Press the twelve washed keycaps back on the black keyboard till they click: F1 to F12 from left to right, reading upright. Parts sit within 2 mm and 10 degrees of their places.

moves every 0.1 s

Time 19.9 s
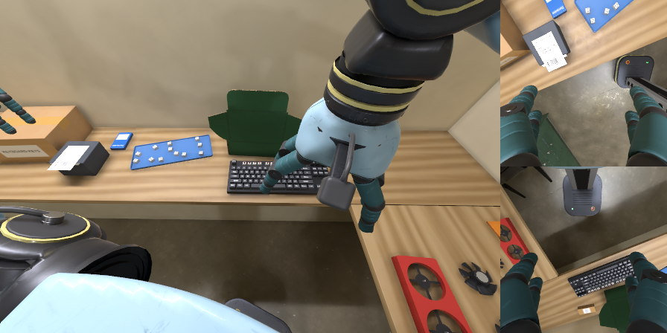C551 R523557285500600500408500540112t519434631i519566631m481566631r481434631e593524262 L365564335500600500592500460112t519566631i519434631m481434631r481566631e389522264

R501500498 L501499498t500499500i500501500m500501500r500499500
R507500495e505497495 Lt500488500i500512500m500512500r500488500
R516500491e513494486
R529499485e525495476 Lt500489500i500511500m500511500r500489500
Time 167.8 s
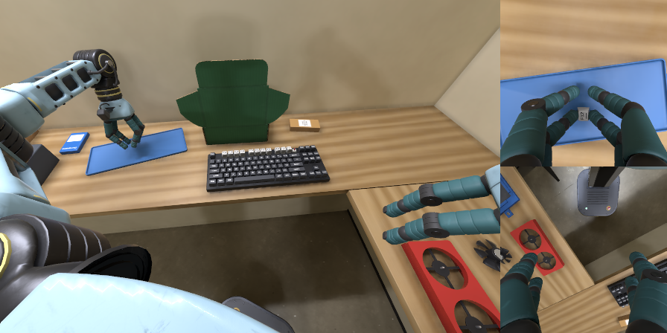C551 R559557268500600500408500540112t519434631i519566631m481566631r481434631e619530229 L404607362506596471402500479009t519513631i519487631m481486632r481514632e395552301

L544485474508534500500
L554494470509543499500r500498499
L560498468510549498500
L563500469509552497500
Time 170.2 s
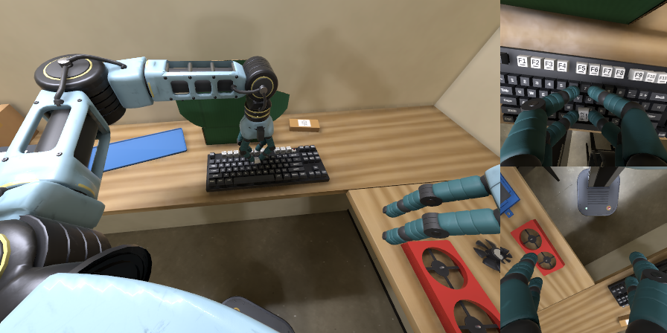C551 R559557268500600500408500540112t519434631i519566631m481566631r481434631e618530229 L505604348499600503599501516010t519513631i519487631m481486631r481514631e432544324

L549499510506554499500m500504498r500496500
L547499511507554497500
L545499512508554496500
L543499513508554495500r500495499
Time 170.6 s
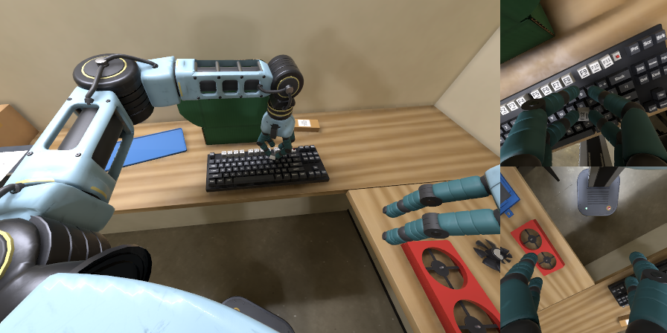C551 R559557268500600500408500540112t519434631i519566631m481566631r481434631e618530229 L519603352503600508592500461010t519513631i519487631m481487631r481514632e444545326

L540499514508554494500m500504499
L538500516508554492500r500495498
L535502517507553490500
L530504518506549489500
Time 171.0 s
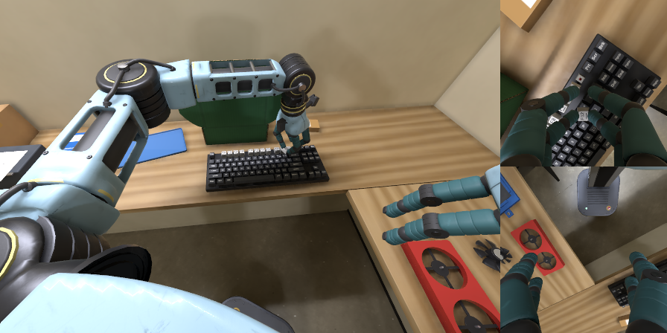C551 R559557268500600500408500540112t519434631i519566631m481566631r481434631e618530229 L531603357515598510557500418010t519513631i519487631m481486631r481513632e450547327

L524505517505544490500
L518506514504535491500
L512506511503526493500r500496498
L507504507502516495500
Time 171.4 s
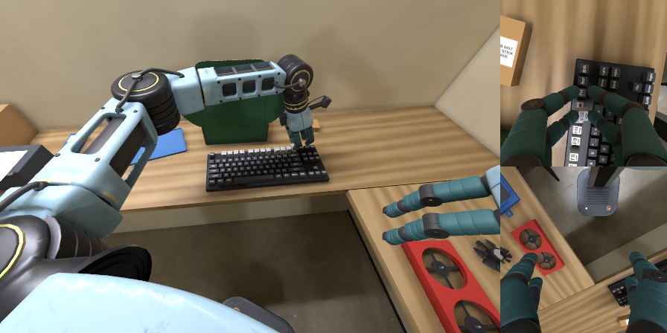C551 R559557268500600500408500540112t519434631i519566631m481566631r481434631e618530229 L538605362528596505520500402010t519513631i519487631m481486631r481513632e453551327

hold
Lm500505498r500496498
hold
hold
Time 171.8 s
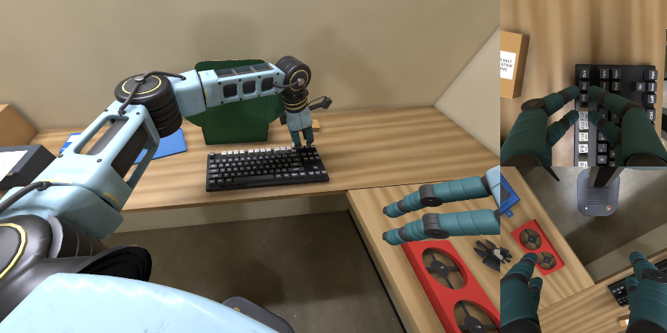C551 R559557268500600500408500540112t519434631i519566631m481566631r481434631e618530229 L539606363530595504513500401010t519513631i519487631m481486631r481513631e454553327

hold
Lm500505499
Lr500495498
L498500499
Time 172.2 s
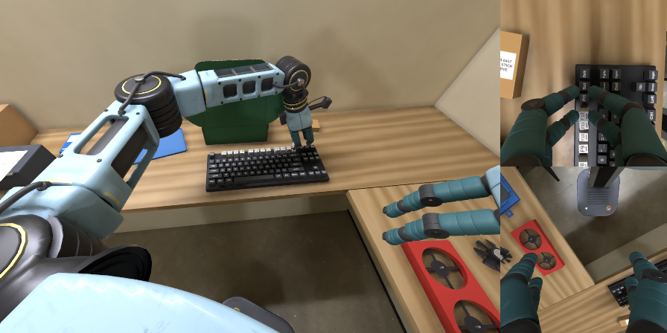C551 R559557268500600500408500540112t519434631i519566631m481566631r481434631e618530229 L539606363530595504513500401010t519513631i519487631m481487631r481514631e454553327

L497500499
hold
hold
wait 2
L499502498
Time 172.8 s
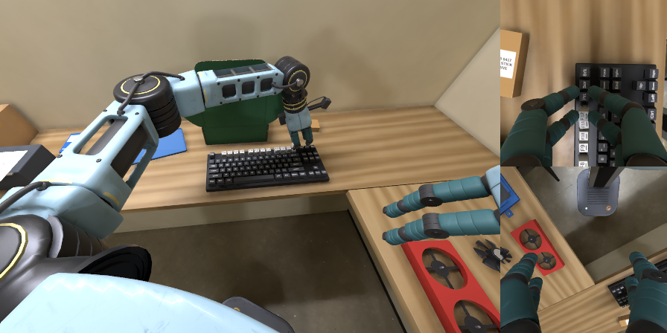C551 R559557268500600500408500540112t519434631i519566631m481566631r481434631e618530229 L539606363530595504513500401010t519513631i519487631m481486631r481513631e453553327

L499504498
L499507498499500500500m500505498r500495499
L499508498
L500508499
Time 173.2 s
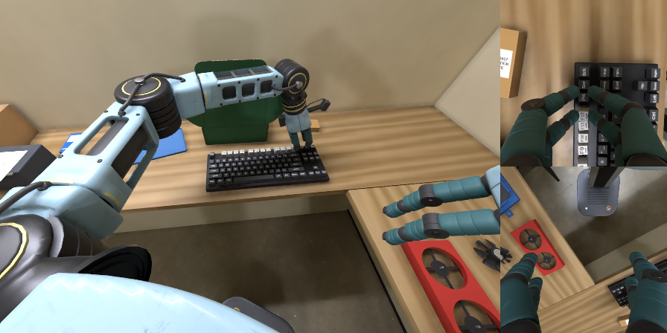C551 R559557268500600500408500540112t519434631i519566631m481566631r481434631e618530229 L539607363530595504513500401010t519513631i519487631m481487631r481513631e453553327

L500507499t500504500i500496500m500502498r500498499
L499505499m500501498r500499498
Lm500501498r500500498
L499501499m500501499
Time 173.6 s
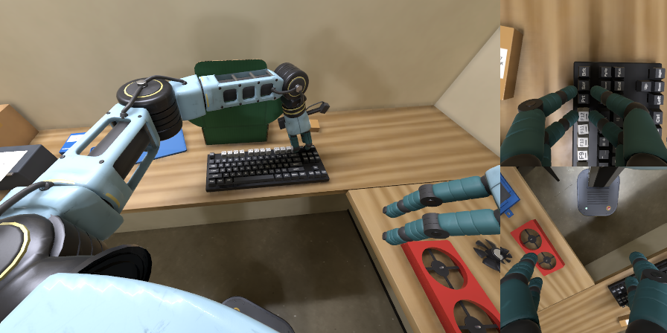C551 R559557268500600500408500540112t519434631i519566631m481566631r481434631e618530229 L539609363530595503513499401016t519516631i519484631m481486630r481514630e453554327

L499499499m500500499r500500499
L499494499
L499489499m500499500r500500501
L499488499
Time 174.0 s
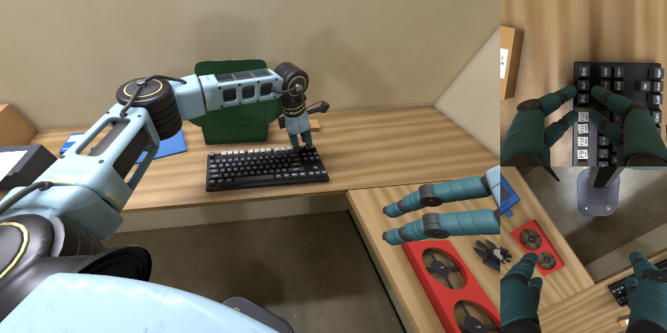C551 R559557268500600500408500540112t519434631i519566631m481566631r481434631e618530229 L539608363530595503513499401017t519517631i519483631m481485630r481515630e453554327

L499490499t500495500i500505500m500502501r500497501
hold
L500498499i500505500r500496500
L500500499t500499500i500501500m500501500r500499500e501498499
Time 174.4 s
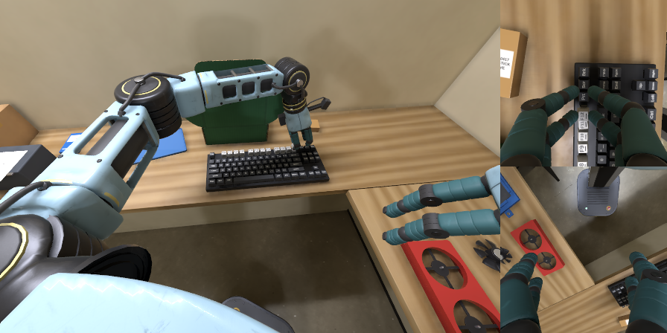C551 R559557268500600500408500540112t519434631i519566631m481566631r481434631e618530229 L539606363530595503513499401009t519512631i519487631m481486631r481514631e453553327

L500502499t500498499i500505498m500505498r500494498e501498499
L500504499t500495497i500509495m500510496r500489495
L500506499t500493497i500511495m500512495r500487494
L500507499t500495498
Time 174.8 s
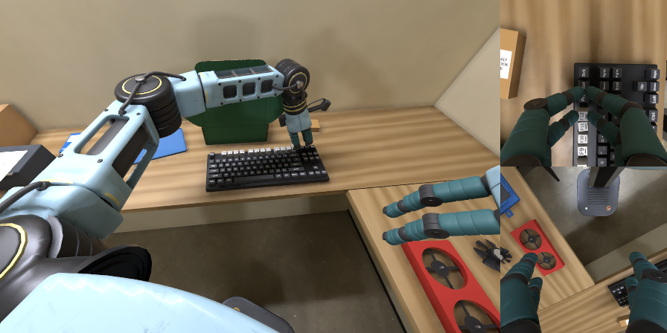C551 R559557268500600500408500540112t519434631i519566631m481566631r481434631e618530229 L539607363530595503513499401000t519509629i519493629m481486630r481512631e454553327

L501507499
L501507499t500503501i500496502m500503499r500497499
L500505499
hold
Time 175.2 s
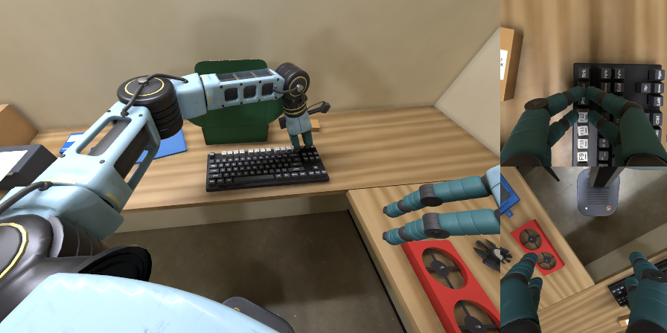C551 R559557268500600500408500540112t519434631i519566631m481566631r481434631e619530229 L540609363530595503513499401001t519510629i519493629m481486630r481513630e454553327

Lt500498499i500503498m500508497r500492497
Lt500495498i500508496m500512495r500488495
hold
L500502499i500505498m500511496
